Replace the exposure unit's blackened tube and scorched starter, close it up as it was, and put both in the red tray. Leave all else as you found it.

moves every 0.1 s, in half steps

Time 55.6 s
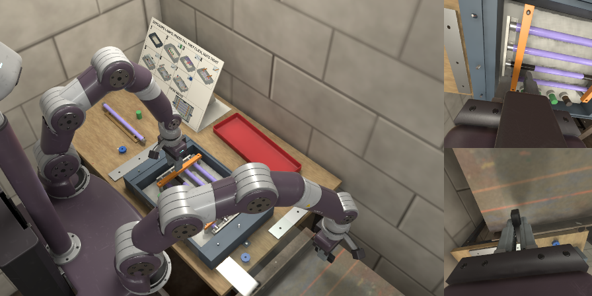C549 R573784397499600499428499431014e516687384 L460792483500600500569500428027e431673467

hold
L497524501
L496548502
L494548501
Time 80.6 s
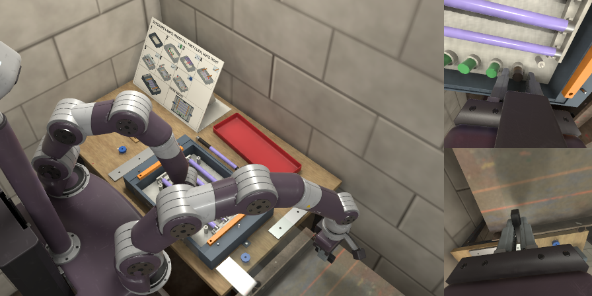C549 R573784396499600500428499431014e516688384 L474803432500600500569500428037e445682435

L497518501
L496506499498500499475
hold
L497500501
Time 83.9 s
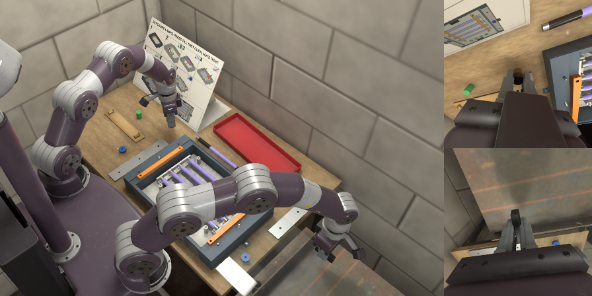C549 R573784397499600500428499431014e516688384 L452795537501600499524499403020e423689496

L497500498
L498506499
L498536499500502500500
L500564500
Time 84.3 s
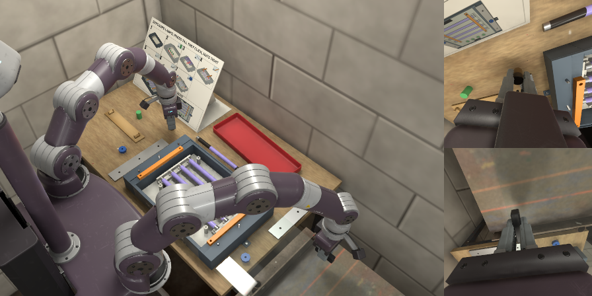C549 R573784396499600500428499431014e516688384 L452800537500600499524499403020e424691497

L499564502
L497548501502500501500
L497526498
L497512498501500498514
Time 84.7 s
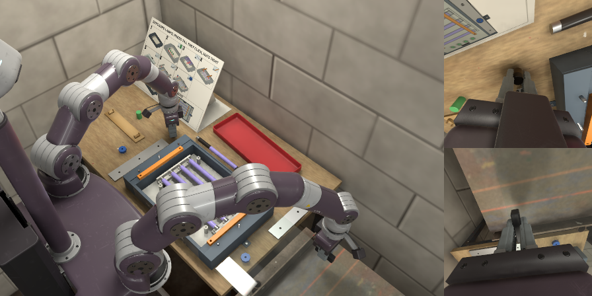C549 R573784397499600500428499431014e516688384 L452809537500600500524500403022e426699500

L498502499
hold
hold
L497494501
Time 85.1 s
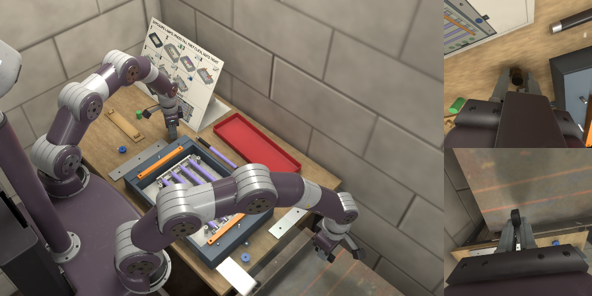C549 R573784397499600500428499431014e516688384 L453809537500600500523500403034e426699500

L497464501
L494432501
L483416508500496500500
L468420520499490502503
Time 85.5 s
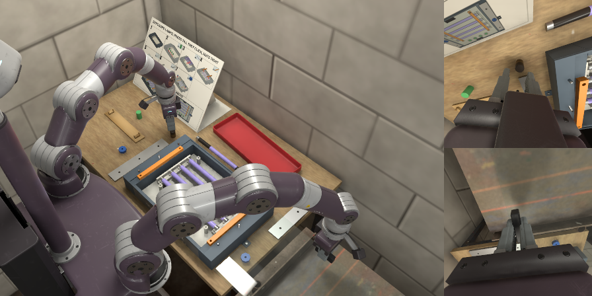C549 R573784397499600500428499431014e516688384 L451798538501600500524500403034e423691497

L439446541499476502500
L417474560500464500503
L401492571500458500500
L398498572500458500500
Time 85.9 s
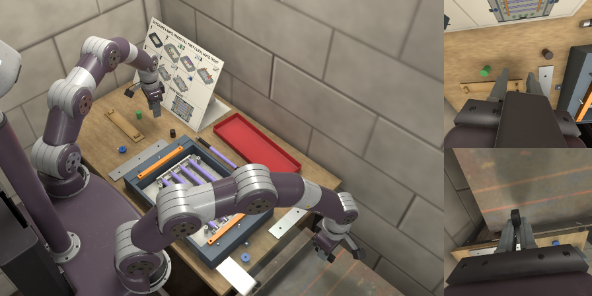C549 R573784397499600500428499430014e516688384 L434791551501600500549499413038e414688501

L400500568500458500500
L408506564500460500500
L431526546501472503500
L458544527501486503500
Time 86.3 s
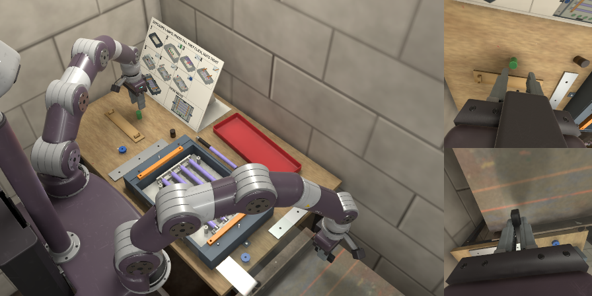C549 R573783397499600500428499431014e516688384 L418795562500600499568499426038e404694509

L480534513
hold
hold
hold
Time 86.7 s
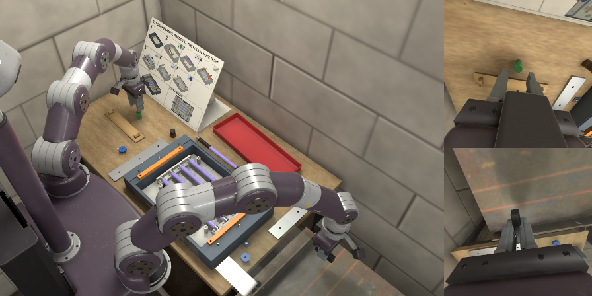C549 R573784397499600500428499431014e516688384 L416798563500600499568500427038e403698510

hold
L500530500501498498500
L500556500
L498556499
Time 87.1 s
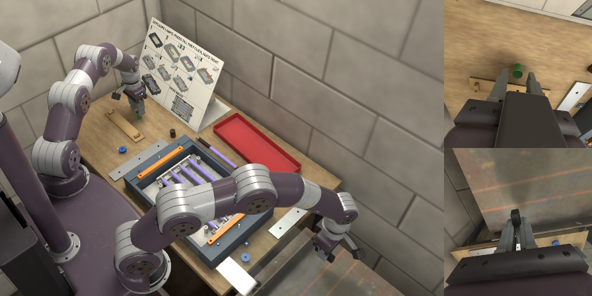C549 R573784397499600500428499430014e516688384 L417805564500600500569499428038e403702512

L497536501
L498518499
L498508496503500499474
hold
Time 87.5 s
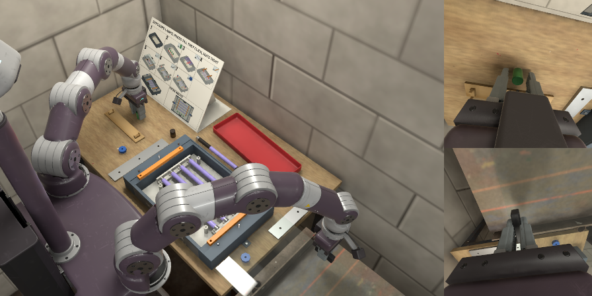C549 R573784397499600500428499431014e516688384 L417809563501600500569500428038e403706513

hold
hold
hold
hold
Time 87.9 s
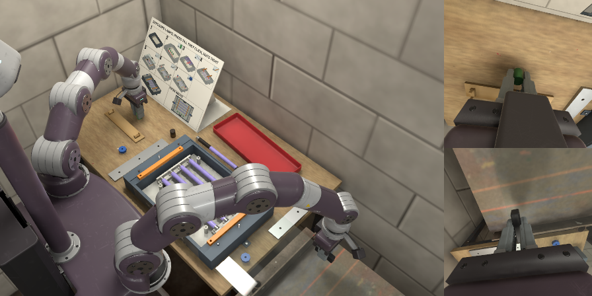C549 R573784397499600500428499431014e516688384 L417809563501600501569500428019e403705513

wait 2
L498496499
L498486499500500500490
L498470499
L498436499
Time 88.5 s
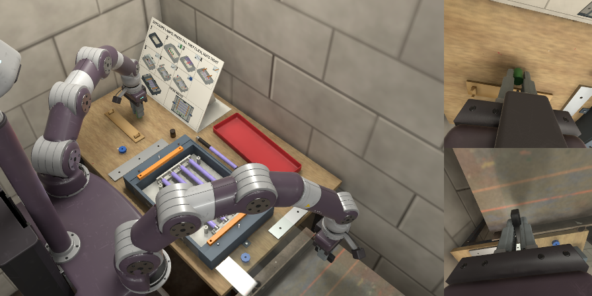C549 R573784397499600500428499431014e516688384 L417806563501600501569500428019e403703512

L499406497
L507400478
L517416456
L533450421
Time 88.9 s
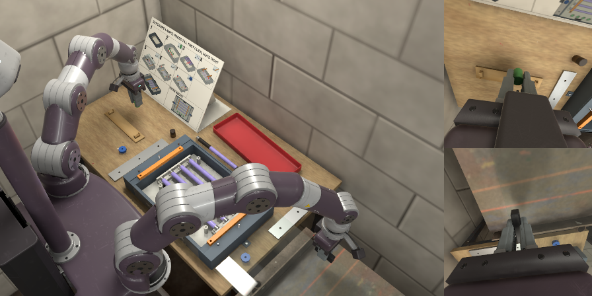C549 R573784397499600500428499431014e516688384 L418788559501600502569501428019e403688505

L546480394
L551496378
L552498374
L552498374
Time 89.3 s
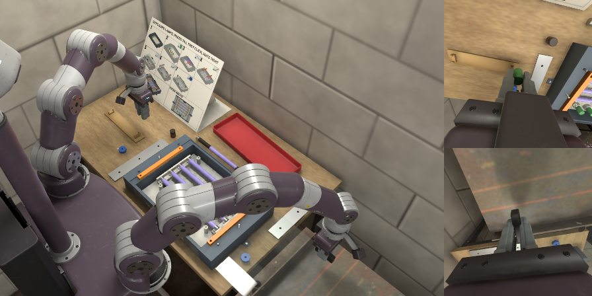C549 R573784397499600500428499431014e516688384 L427786540500600502569501428019e409677492

L552498374
L552500374
L552500374
L553500377
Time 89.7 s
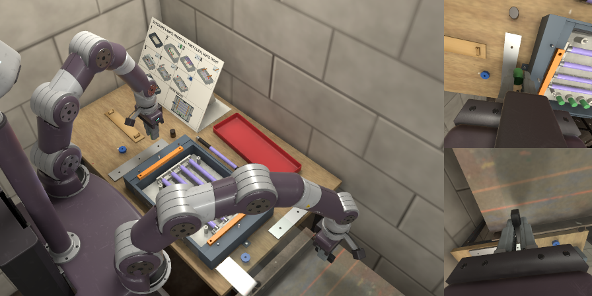C549 R573784397499600500428499431014e516688384 L440786510500600502569501428019e416670479

L553500377
L551500375
L551498375
L551498375
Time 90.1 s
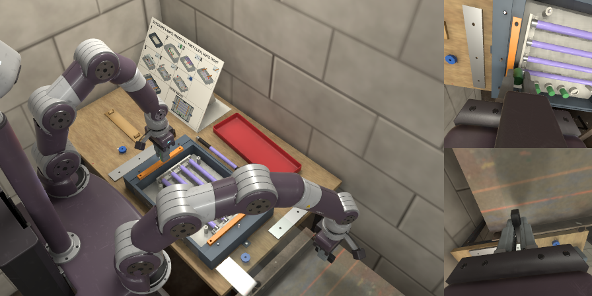C549 R573784397499600500428499431014e516688384 L451786485500600502569501428019e423667465

L551500375
L551500375
L551500375
L551498375
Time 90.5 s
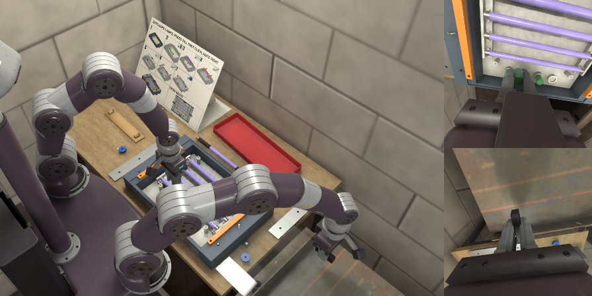C549 R573784397499600500428499431014e516688384 L462786460500600502569501428019e429667451

L551500378
L549504386
L541512398
L526530431
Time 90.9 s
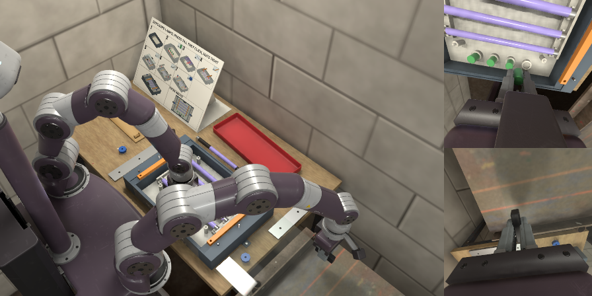C549 R573784396499600500428499431014e516688384 L473787436500600502569501428019e435670438

L511548464
L502558489
L497556498
L497536501
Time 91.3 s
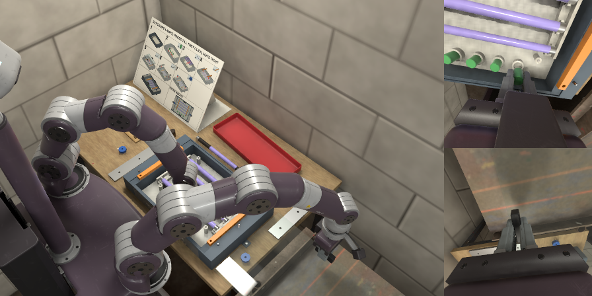C549 R573784397499600500428499431014e516688384 L474798432500600500569500428019e442678435

L496514499
hold
hold
hold
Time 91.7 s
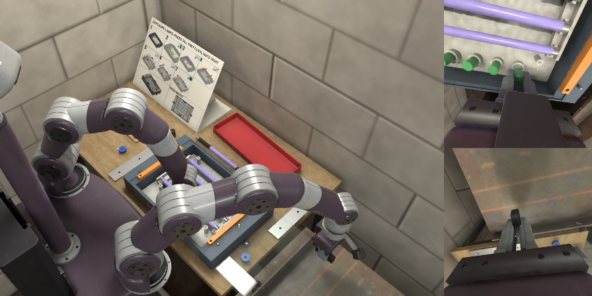C549 R573784396499600500428499431014e516688384 L474800432501600500569500428019e443680435

L498504499
L498508499
L497508498
L496508499498498499500
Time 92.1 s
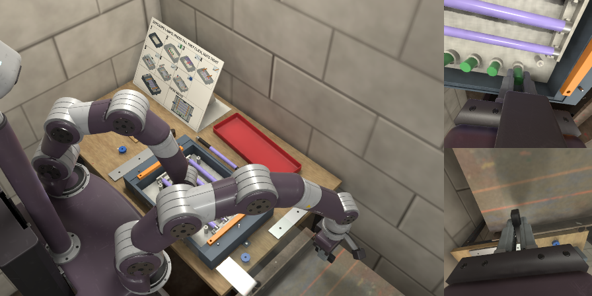C549 R573784397499600500428499431014e516688384 L474801432500600500569500428019e444681435

L496508499
L497508501
L497510501
L496510499
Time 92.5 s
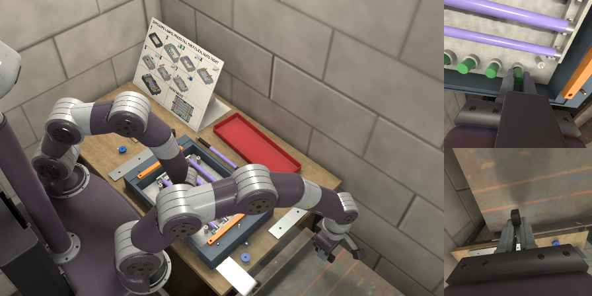C549 R573784397499600500428499431014e516688384 L474803431501600500570499428019e445682435

L496510499
L497508501
L497512501
L498512499
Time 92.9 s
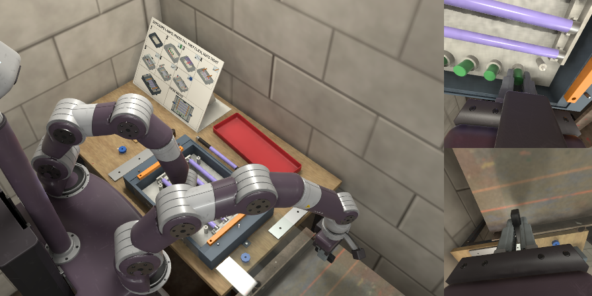C549 R573784397499600500428499431014e516688384 L474805432501600500570499428019e446684435

L498512499
L498514499
hold
R500496500 L500500500500500500500
